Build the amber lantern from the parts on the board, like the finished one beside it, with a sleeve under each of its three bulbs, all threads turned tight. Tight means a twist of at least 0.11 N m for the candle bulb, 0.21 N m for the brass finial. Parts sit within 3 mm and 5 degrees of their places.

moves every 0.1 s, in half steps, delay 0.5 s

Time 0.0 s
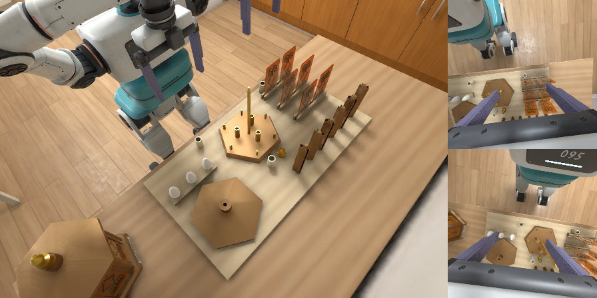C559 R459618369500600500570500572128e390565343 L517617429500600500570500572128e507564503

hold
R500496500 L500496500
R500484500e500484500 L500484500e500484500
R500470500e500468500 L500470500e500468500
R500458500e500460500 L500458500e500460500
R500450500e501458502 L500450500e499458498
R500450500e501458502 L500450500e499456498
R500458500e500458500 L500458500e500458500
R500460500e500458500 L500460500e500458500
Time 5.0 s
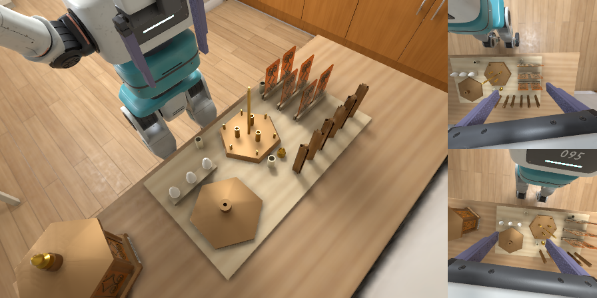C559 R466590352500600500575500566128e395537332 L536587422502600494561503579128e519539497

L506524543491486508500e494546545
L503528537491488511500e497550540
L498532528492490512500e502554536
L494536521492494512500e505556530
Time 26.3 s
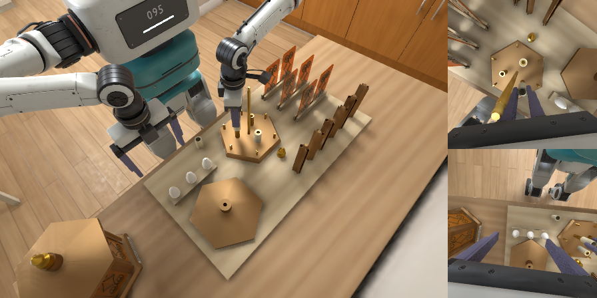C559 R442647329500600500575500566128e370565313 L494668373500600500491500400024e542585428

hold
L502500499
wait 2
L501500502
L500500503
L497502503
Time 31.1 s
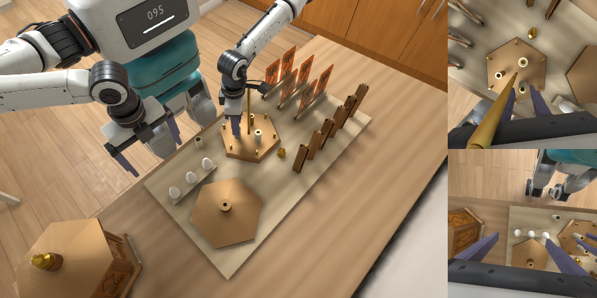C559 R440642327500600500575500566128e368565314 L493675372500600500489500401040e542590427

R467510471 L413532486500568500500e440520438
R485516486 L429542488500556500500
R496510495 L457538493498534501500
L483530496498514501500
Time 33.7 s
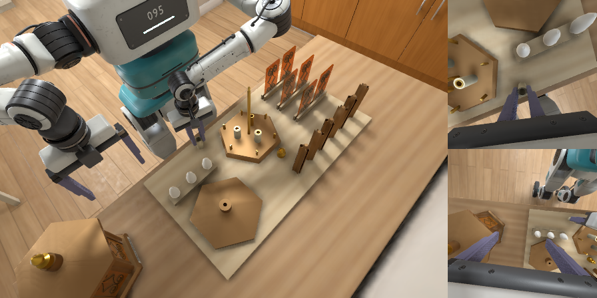C559 R421635310500600500575500566128e346574319 L459686367500600500413500451023e522597403

L558444527500508500500
L567444534500510500500e557458559
L572450540502512499500e555462566
L578456541502512499500e550468573
L581462541502510499500e548472580
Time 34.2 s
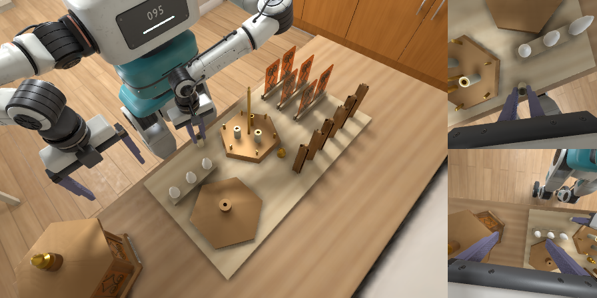C559 R421635310500600500575500566128e346574319 L461682368500600500413500451023e524594404

L583464537502510499500
L584470533502512499500
R500502500 L582480524502512499500
L576490514500510500500
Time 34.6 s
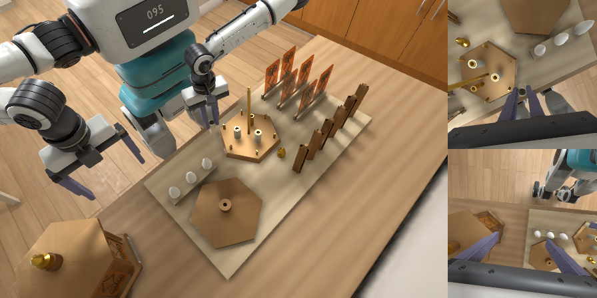C559 R421635310500600500575500566128e346574319 L475670375499600499409499458023e536586417

L559506507500506500500
L541518501502504499500
L520520499
L506516498
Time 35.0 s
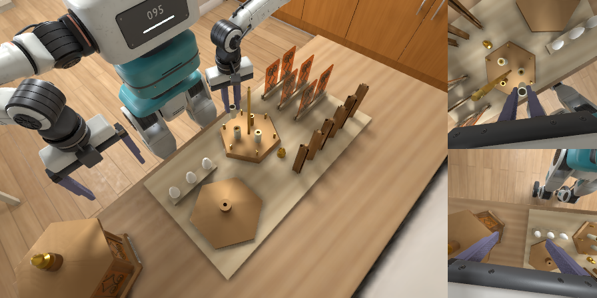C559 R421635310500600500575500566128e346574319 L493662384500600500406500466023e546582436

hold
L500502500
hold
hold
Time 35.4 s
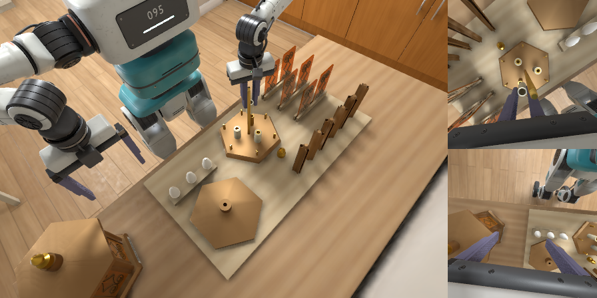C559 R421636310500600500575500566128e346574319 L507663386499600500404499471023e549584447

hold
hold
hold
L500504500
L498508501
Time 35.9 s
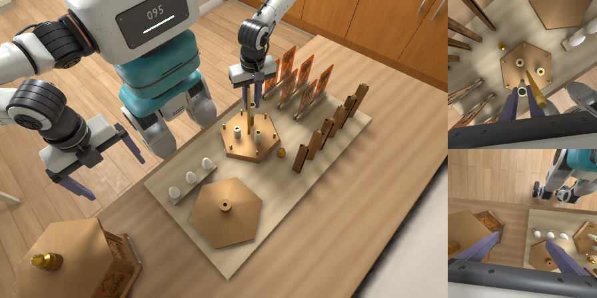C559 R421636310500600500575500566128e346574319 L507665385500600500404500471023e549585447

L498510501
L500510500
L500510500
L500510500
L500512500
L500512500
L500510500
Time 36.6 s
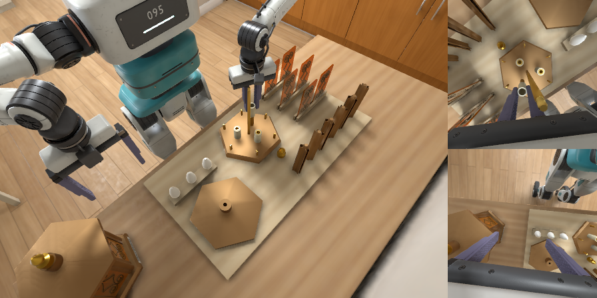C559 R421636310500600500575500566128e346574319 L507666386500600500404500471023e549585446

L500510500
L500510500
L500510500e500496500
L500512500
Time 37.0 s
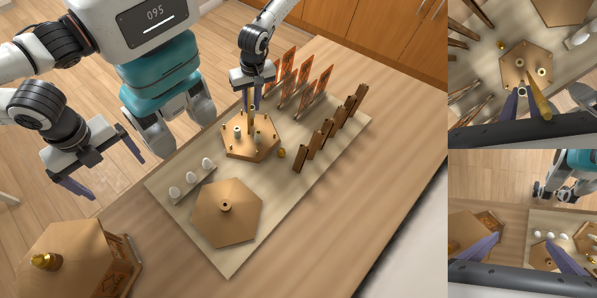C559 R421636310500600500575500566128e346574319 L507669386500600500404500471023e549587446

L500510500
L500510500
L500512500
L500512500
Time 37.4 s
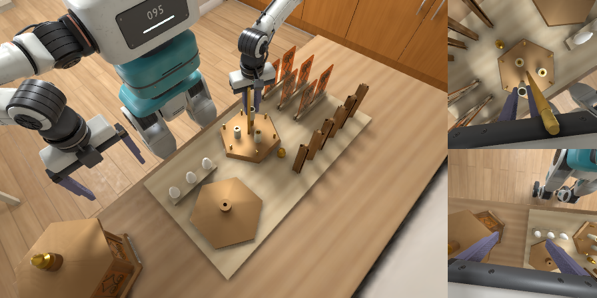C559 R421636310500600500575500566128e346574319 L507671386500600500404500471023e549588446

L500510500
L500510500
L500510500
L500510500
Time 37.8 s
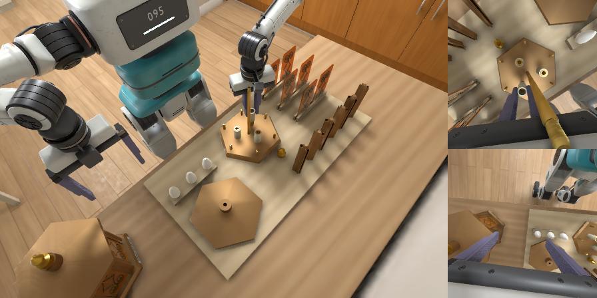C559 R421636310500600500575500566128e346574319 L507673386500600500404500471023e549588445

L500512500
L500512500
L500510500
L500510500
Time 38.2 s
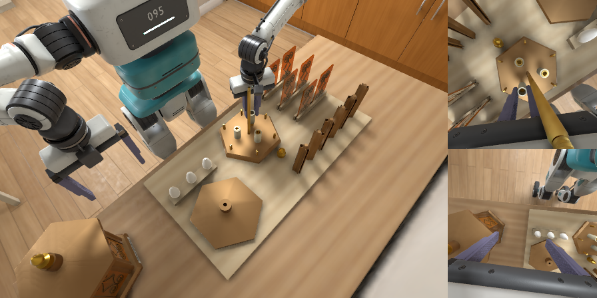C559 R421636310500600500575500566128e346574319 L507676386500600500404500471023e549589445

L500510500
L500508500
hold
L500504500
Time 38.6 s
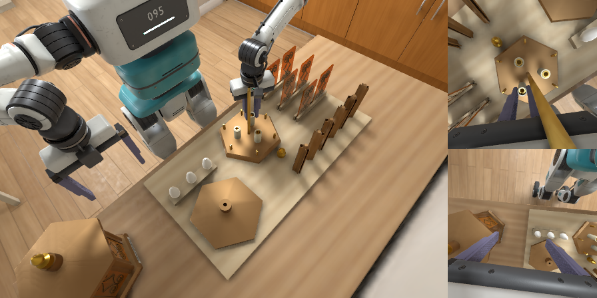C559 R421636310500600500575500566128e346574319 L507678386500600500404500471023e549591445

hold
L500500500
hold
hold
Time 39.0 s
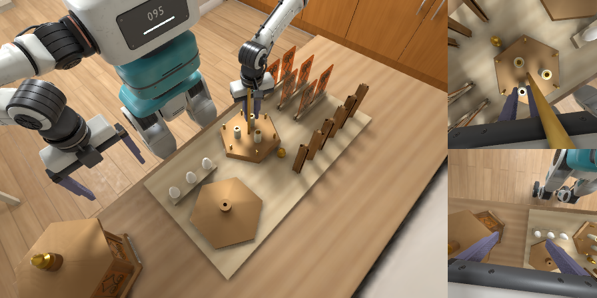C559 R421636310500600500575500566128e346574319 L507680386500600500404500471023e549592444

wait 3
R500500500500500500460 L500500500500500500517
R500500500500500500460
R500500500500500500460
hold
hold
R500500500500500500460
R500500500500500500460
R500500500500500500473
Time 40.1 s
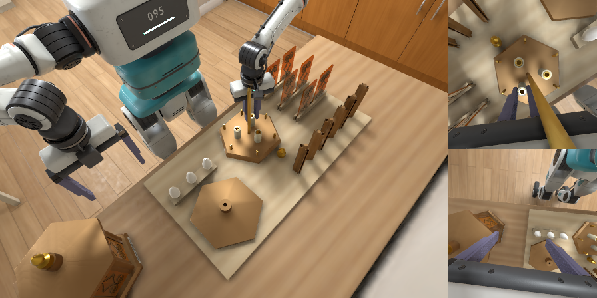C559 R421636310500600500575500566128e346574319 L507680386500600500404500471025e549592445

hold
hold
hold
R507498502 L500488500
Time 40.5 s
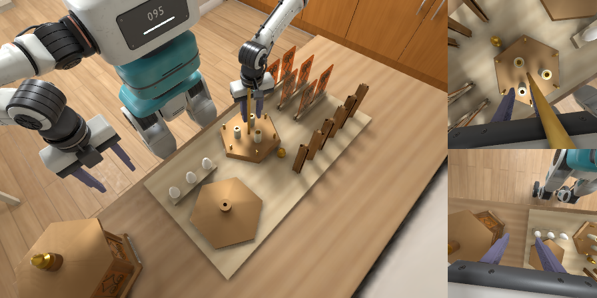C559 R421636310500600500575500566061e346574319 L507680386500600500404500471040e549592445

R514496504 L501470502
R531512508500498500500 L513450515500490500500
R549538513500496500500 L526432533500480500500
R557560517500496500500 L539428548500472500500
R557572517500496500500 L549436556500468500500
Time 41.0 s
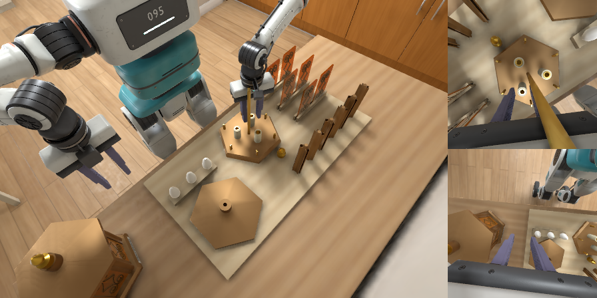C559 R421636310500600500575500566044e346574319 L507680386500600500404500471040e549592444

R554578514499496498500e559498480 L555444560501466502500
R549580513 L560450562501466502500e495488595
R542578511500498497500 L562456562503468500500e491490593
R532576509 L567460561502472499500
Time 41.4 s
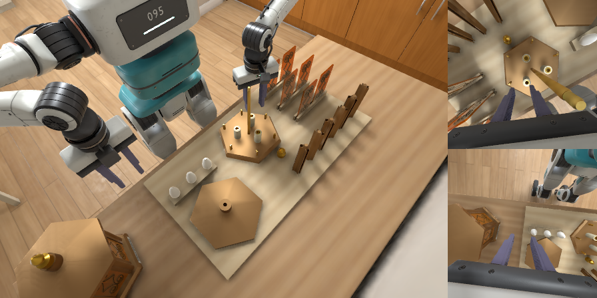C559 R429641312500600500573500568044e353572316 L511667391500600500408500462040e550587451

R520560504499498498500 L571464560502476499500
R510538502 L574466560503478500500
R503520500 L575472559503482500500
L578478556502486499500
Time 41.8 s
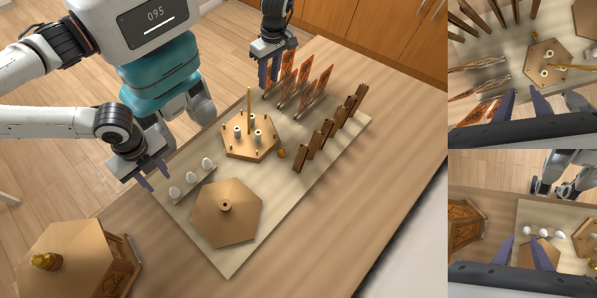C559 R440658316499600500572501570044e367572312 L524655404499600499421499439040e550583473

L579486551502490499500
L573496545502494499500
L555508532
L530516519
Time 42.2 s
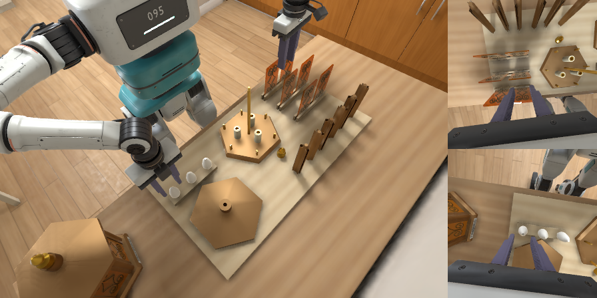C559 R444670317500600500571500570044e374575309 L539647418499600500433499426040e546585491

L512514508
hold
hold
R500514503
